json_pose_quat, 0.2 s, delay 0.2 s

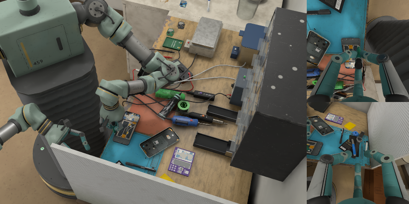R 411 -30 141, 71 50 -50, 49 -86 -15, 36, tips 0 -26 146, 23 13 147, -22 12 146. L 333 135 97, 0 0 -100, -29 -96 0, 7, tips 0 14 146, 10 -5 147, -8 -3 146. Base. Camera 1015 -79 1259, -50 29 -82, 48 87 1
{"right": {"position": [0.411, -0.030, 0.141], "rotation": [0.191, -0.846, -0.188, -0.461], "gripper": 0.036, "thumb": [0.000, -0.026, 0.146], "index": [0.023, 0.013, 0.147], "middle": [-0.022, 0.012, 0.146]}, "left": {"position": [0.333, 0.135, 0.097], "rotation": [0.000, -0.989, 0.145, -0.001], "gripper": 0.007, "thumb": [0.000, 0.014, 0.146], "index": [0.010, -0.005, 0.147], "middle": [-0.008, -0.003, 0.146]}, "base": [0.000, 0.000, 0.000]}

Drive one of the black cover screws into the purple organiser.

{"right": {"thumb": [0.000, -0.025, 0.146], "index": [0.022, 0.013, 0.146]}, "left": {"position": [0.333, 0.135, 0.093], "rotation": [0.000, -0.990, 0.139, -0.001], "gripper": 0.016, "thumb": [0.001, -0.014, 0.128], "index": [-0.012, 0.017, 0.128], "middle": [0.007, 0.012, 0.134]}}
